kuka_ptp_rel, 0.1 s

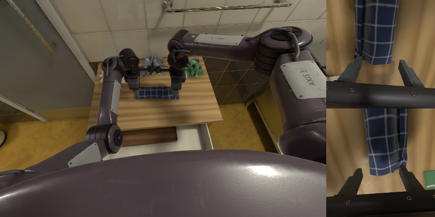R joints 86 21 -107 72 -70 1 58, 552 -116 187, 2 0 -100, 99 -10 2, 72. L joints 34 -12 4 63 -63 -104 -30, 575 83 187, 2 0 -100, -99 10 -2, 72. Torso joints 769. Base. Camera 122 -8 786, 47 -5 -88, -11 -99 0

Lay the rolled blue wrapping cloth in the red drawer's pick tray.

R: PTP_REL {A1 -0.20, A2 -0.14, A3 -0.07, A4 -0.31, A5 0.17, A6 0.00, A7 -0.16}
L: PTP_REL {A1 0.11, A2 0.30, A3 -0.48, A4 -0.47, A5 0.06, A6 0.56, A7 0.03}
